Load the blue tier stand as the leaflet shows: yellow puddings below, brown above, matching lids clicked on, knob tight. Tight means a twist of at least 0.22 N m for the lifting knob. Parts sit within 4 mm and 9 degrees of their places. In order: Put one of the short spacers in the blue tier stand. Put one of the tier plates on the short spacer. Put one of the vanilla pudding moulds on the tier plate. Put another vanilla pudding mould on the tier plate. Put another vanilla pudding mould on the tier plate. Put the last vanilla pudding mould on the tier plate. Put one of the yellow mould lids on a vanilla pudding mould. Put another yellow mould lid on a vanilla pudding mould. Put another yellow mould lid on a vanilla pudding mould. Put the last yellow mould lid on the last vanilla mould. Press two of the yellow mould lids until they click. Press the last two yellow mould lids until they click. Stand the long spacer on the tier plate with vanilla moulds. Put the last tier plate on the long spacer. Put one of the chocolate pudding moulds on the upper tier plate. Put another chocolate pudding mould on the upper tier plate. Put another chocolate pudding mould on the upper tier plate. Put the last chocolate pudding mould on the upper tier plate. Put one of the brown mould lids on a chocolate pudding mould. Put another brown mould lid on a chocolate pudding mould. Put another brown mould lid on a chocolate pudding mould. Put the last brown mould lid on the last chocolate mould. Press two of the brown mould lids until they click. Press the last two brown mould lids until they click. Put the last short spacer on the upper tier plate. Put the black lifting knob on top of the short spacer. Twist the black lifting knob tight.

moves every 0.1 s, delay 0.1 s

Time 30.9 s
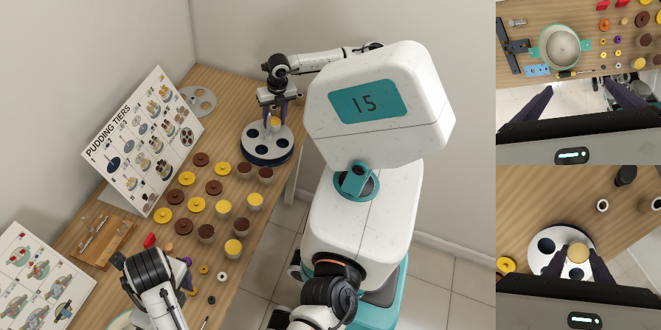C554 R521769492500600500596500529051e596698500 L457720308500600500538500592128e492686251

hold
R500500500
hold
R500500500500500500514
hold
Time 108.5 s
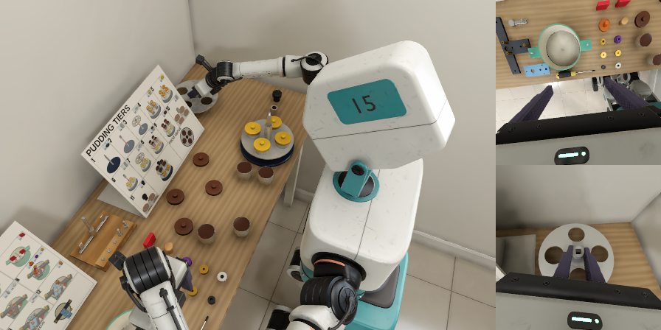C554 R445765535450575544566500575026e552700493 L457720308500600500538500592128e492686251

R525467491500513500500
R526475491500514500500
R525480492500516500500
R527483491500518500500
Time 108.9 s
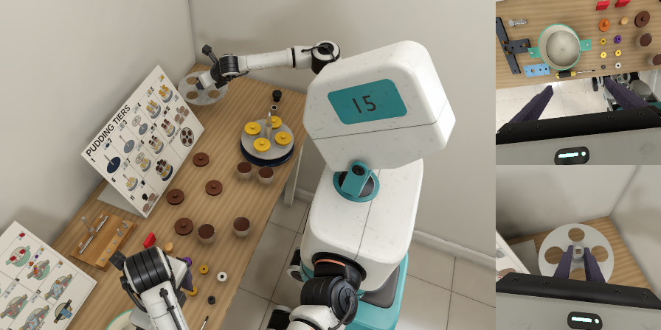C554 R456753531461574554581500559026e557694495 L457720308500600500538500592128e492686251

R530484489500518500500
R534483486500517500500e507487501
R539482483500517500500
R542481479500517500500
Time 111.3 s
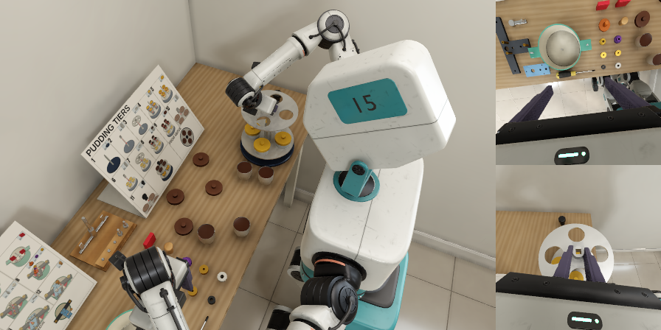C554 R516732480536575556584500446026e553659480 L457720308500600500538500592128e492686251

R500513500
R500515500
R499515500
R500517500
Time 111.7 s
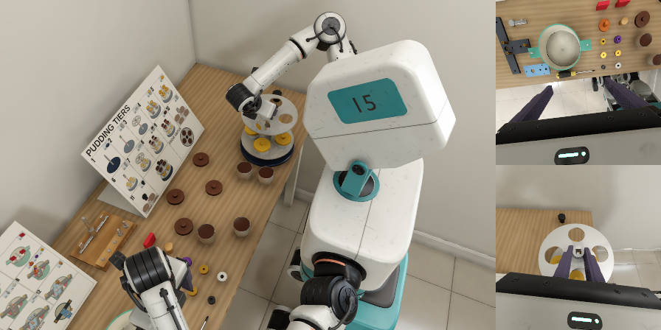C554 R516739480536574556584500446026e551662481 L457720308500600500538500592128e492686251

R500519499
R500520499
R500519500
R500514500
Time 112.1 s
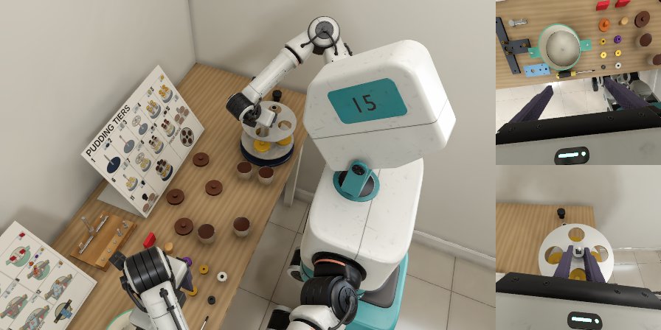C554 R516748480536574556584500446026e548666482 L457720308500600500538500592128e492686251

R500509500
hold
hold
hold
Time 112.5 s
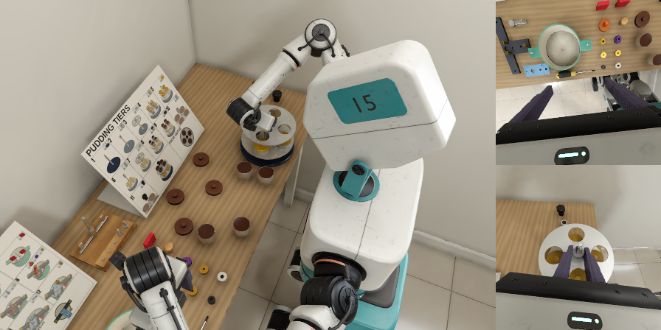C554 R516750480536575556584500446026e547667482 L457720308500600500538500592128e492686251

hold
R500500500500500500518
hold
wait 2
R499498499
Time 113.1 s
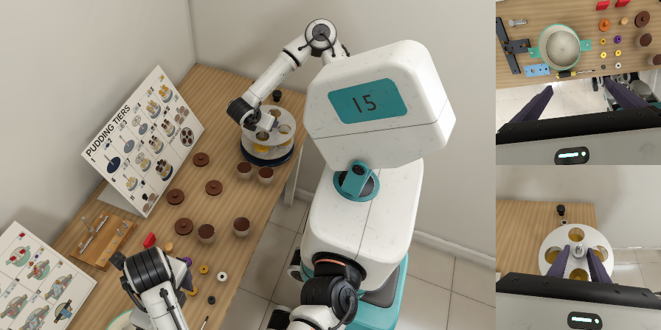C554 R516750480536575556584500446044e547667482 L457720308500600500538500592128e492686251

R497491495499501502500e502493497
R494484490497502504500e505490497
R488485483494504506500e504492497
R484490476491506507500
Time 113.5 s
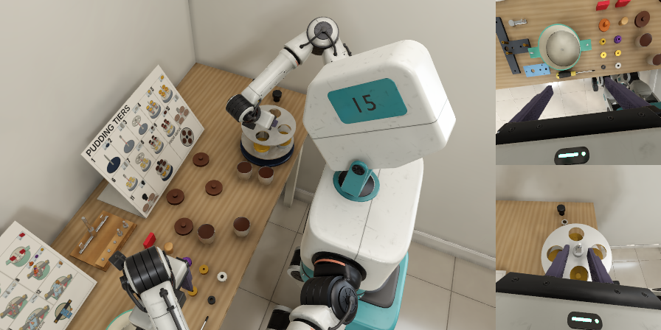C554 R514745477534578553583502444044e548664481 L457720308500600500538500592128e492686251

R481493467490506508500
R482495460489506510524
R493496455489507510500
R506497454489507510500e510493502
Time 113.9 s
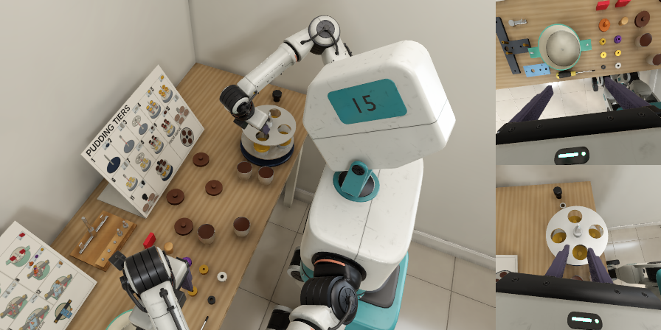C554 R507742461527589536577503436044e548663479 L457720308500600500538500592128e492686251

R512502460488507511500
R514511469488507511500
R512524477488508510500
R508535483488508510500
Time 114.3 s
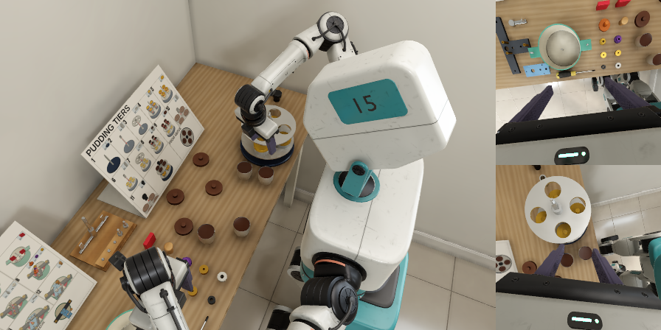C554 R511745445514597518569504427068e556664485 L457720308500600500538500592128e492686251

R504541488489506509500
R502542492490505508500e513522516
R500533495493504506500
R500521498496502504500
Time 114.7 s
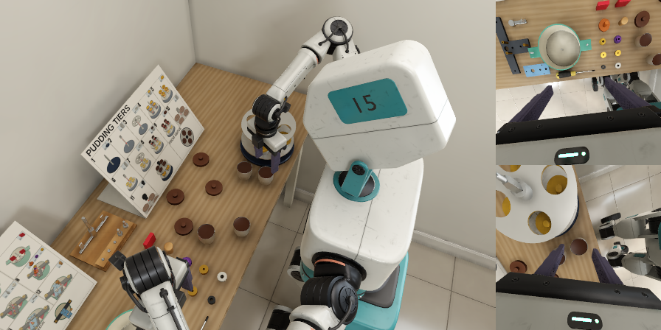C554 R513763440503600502561500421068e560673491 L457720308500600500538500592128e492686251

R500510499498501502500
R500503500
hold
hold
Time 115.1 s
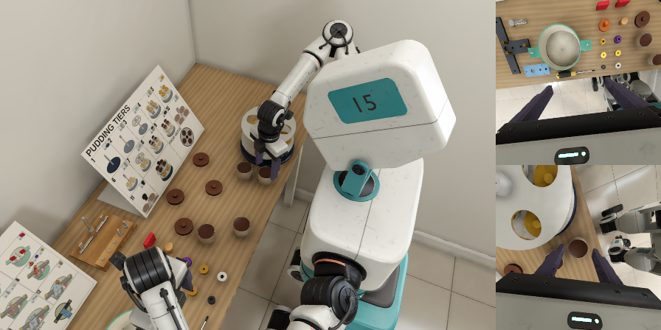C554 R513767440500600500560500420068e561675492 L457720308500600500538500592128e493686251

R500509500
R499518500
R499519500
R500514500
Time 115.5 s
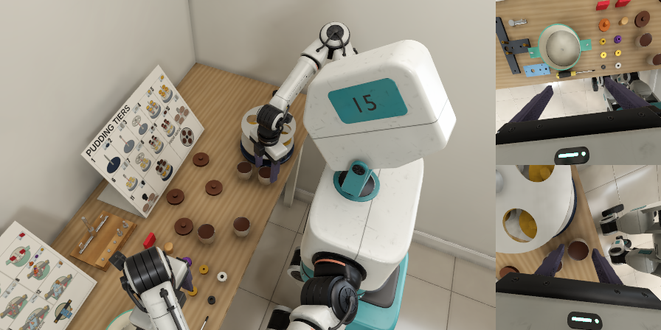C554 R513773440500600500560500420068e559678492 L457720308500600500538500592128e492686251

R501507500
R500502500
hold
R500500500500500500460
R500500500500500500460
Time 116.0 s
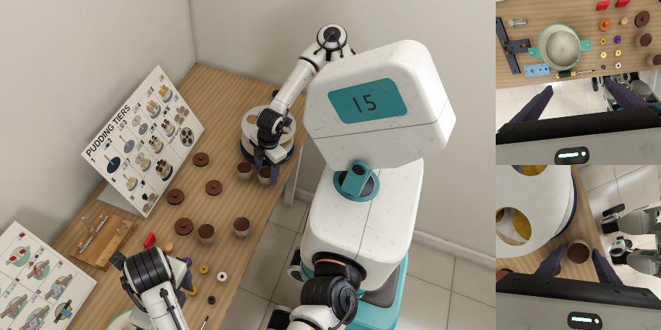C554 R513775440500600500560500420068e558679492 L457720308500600500538500592128e492686251

R500500500500500500460
R500500500500500500460
R500500500500500500490
R500500500500500500490
R500498500500500500490
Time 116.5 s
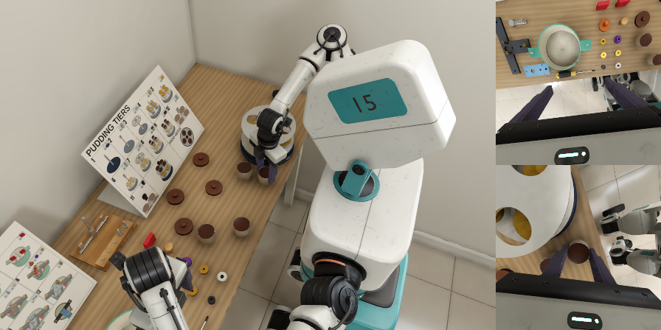C554 R513775440500600500560500420052e558679492 L457720308500600500538500592128e492686251

R500490500
R501479500
R502467502e514485499
R504458503
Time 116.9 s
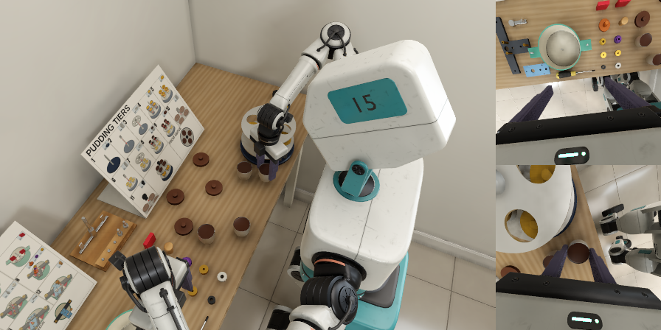C554 R513766440500600500560500420052e562675493 L457720308500600500538500592128e492686251

R508454506
R513455510
R520460516
R526467521
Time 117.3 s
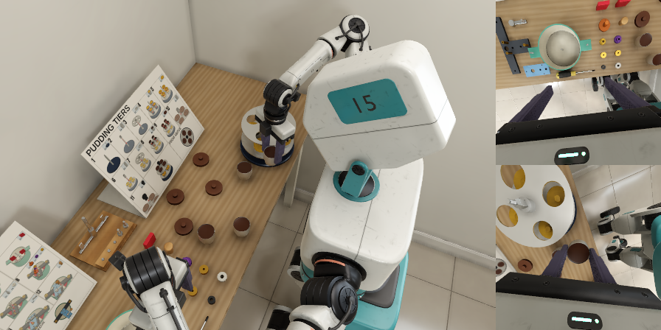C554 R519746445500600500560500420052e576672494 L457720308500600500538500592128e492686251

R532478526
R534488531e547525507
R529494537e544530505
R521495542
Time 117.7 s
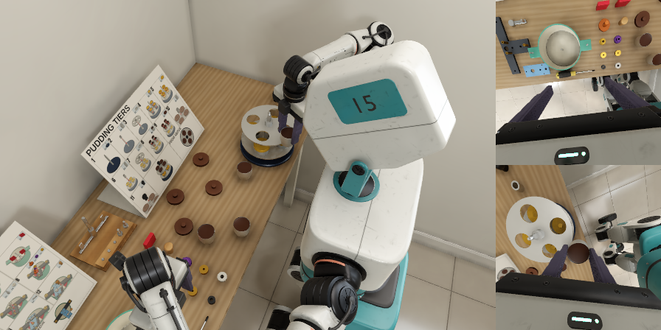C554 R533739458499600499560500420052e597683497 L457720308500600500538500592128e492686251

R506495546
R492496547
R481497545
R475499543
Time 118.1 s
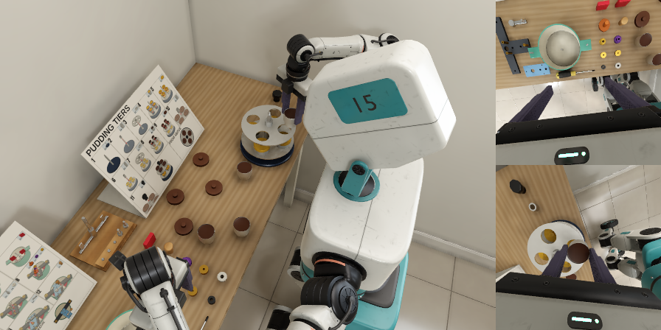C554 R531737478500600499560499420052e601689498 L457720308500600500538500592128e492686251

R474505539
R477511533e488493501
R486514522e493495500
R493514511
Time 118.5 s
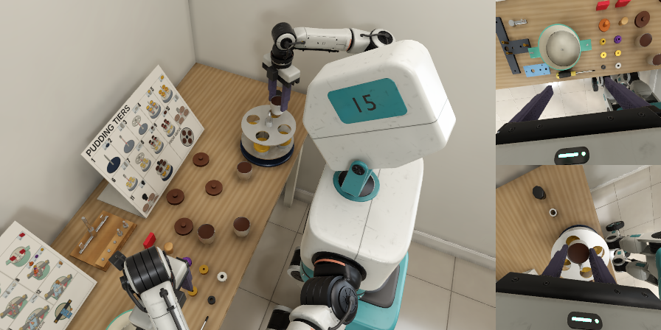C554 R522741491501600499560499420052e595686498 L457720308500600500538500592128e492686251

R497509505
hold
hold
hold
R499506500
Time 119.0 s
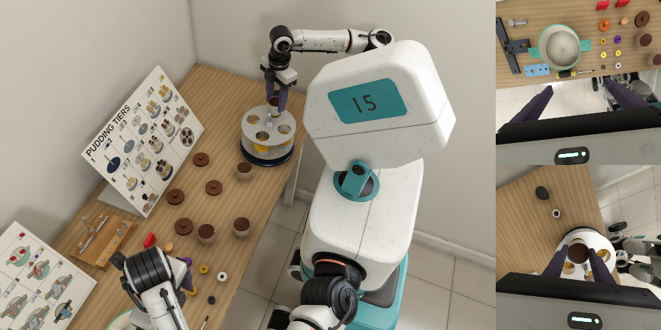C554 R521743492500600500560500420052e595686498 L457720308500600500538500592128e492686251

R499512500
R499513500
R499512500
R500510500
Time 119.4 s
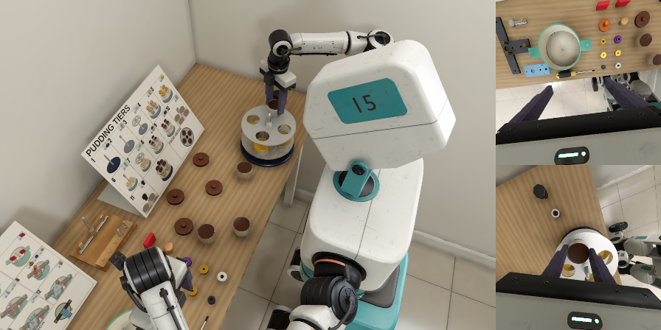C554 R521748492500600500560500420052e595688499 L457720308500600500538500592128e492686251

R500507500
R500503500
hold
hold
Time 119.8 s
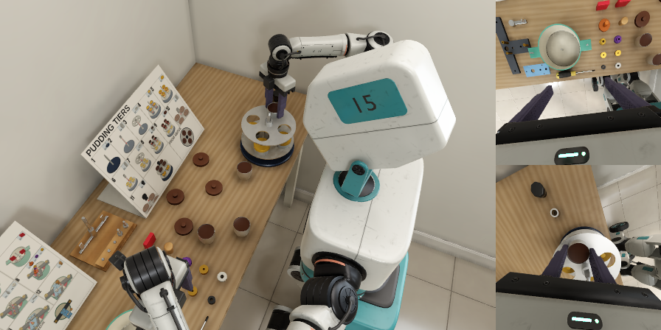C554 R521751492500600500560500420052e595688499 L457720308500600500538500592128e492686251

R500500500500500500513
hold
hold
hold
hold
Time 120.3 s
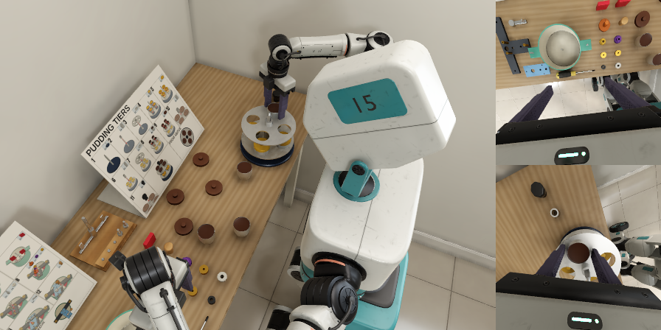C554 R521751492500600500560500420065e595688499 L457720308500600500538500592128e492686251

hold
R500495499
R499484498500499500500
R495474492500497500500
R489468481500495500500
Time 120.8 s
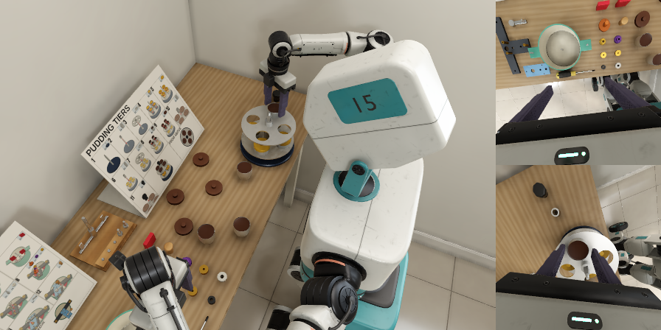C554 R520744491500600500562500421065e594686498 L457720308500600500538500592128e492686251

R483474469500494500500e479476496
R478488460500492500500e473476495
R476501456500491500503e469480494
R476510456500491500500e466484493
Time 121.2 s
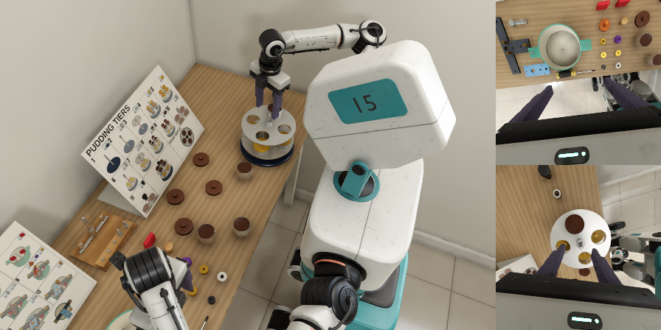C554 R511738474500600500571500429065e582676496 L457720308500600500538500592128e492686251

R476516457499491500500e465487492
R477520458499491500500
R478526460499492501500
R480531463499494501500
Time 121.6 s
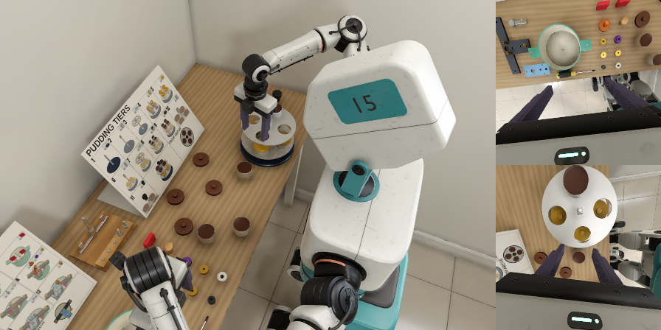C554 R501747456501600501579500439068e565672492 L457720308500600500538500592128e492686251

R483536470499495501500
R487540478499496501500e473508493
R492536486499497501500
R496527494500498501500
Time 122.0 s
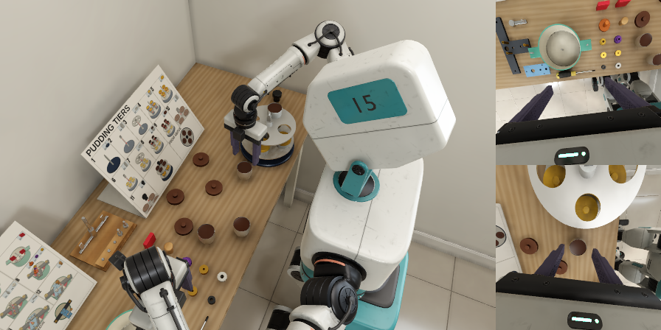C554 R495763445501600500583499444068e553675489 L457720308500600500538500592128e492686251

R499516499
R500507500
hold
hold
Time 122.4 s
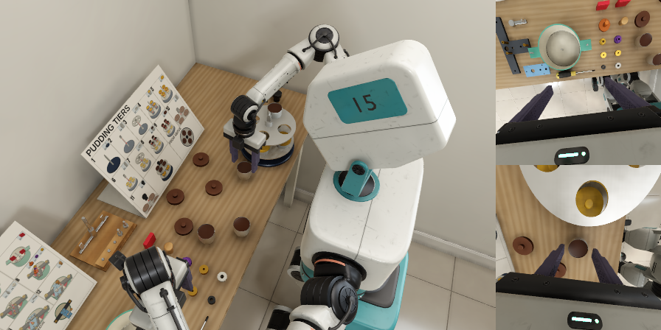C554 R495767445500600500583500445068e551677489 L457720308500600500538500592128e492686251

hold
R500509500500499500500
R499518500
R499519500
R500514500
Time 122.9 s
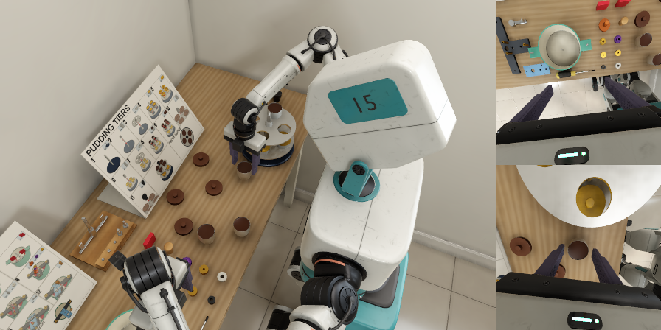C554 R495772445500600500584500446068e550679489 L457720308500600500538500592128e492686251

R500507499
R500502500
hold
R500500500500500500460
R500500500500500500460
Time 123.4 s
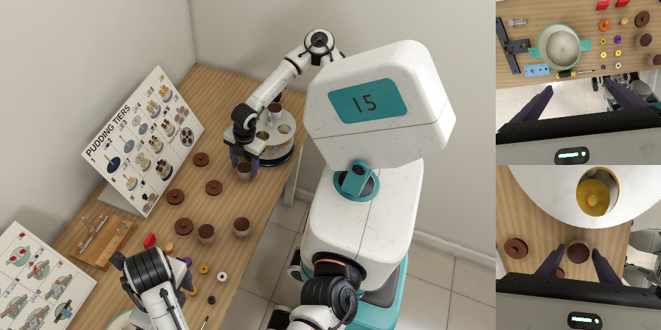C554 R495775445500600500584500446068e549680489 L457720308500600500538500592128e492686251

R500500500500500500460
R500500500500500500460
R500500500500500500490
R500500500500500500490
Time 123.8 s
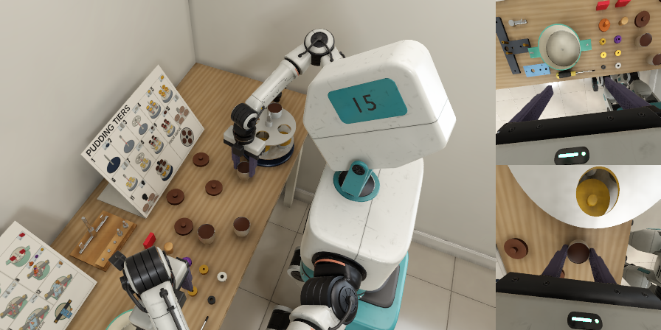C554 R495775445500600500584500446051e549680489 L457720308500600500538500592128e492686251

R500498500500500500490
R500488500
R500475501
R502462502e513483500
R503453504e516480500
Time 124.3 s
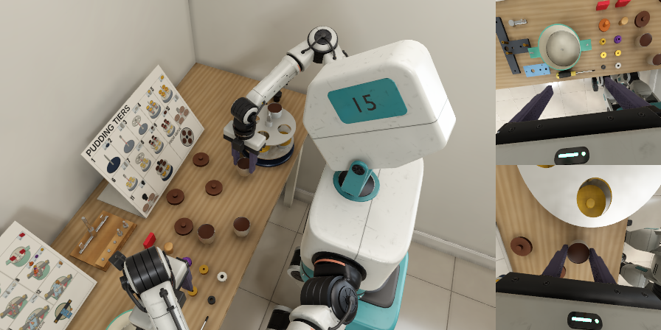C554 R495765445500600500584500446051e553676489 L457720308500600500538500592128e492686251

R506449507e519482501
R509450512e523485503
R515457522e529492507
R521467530e535499510
